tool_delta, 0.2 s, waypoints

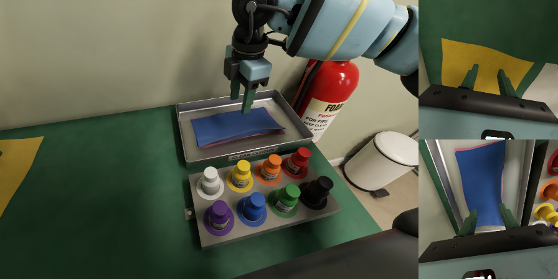R 78 289 366, 0 100 -1, 37 -1 -93, 50. L -484 331 214, 0 100 0, 21 0 -98, 43. Base. Head -14 50. Camera 394, 0 77 64, 100 0 0

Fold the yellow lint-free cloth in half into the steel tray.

R500500500 L494500502500500500500 B500500500
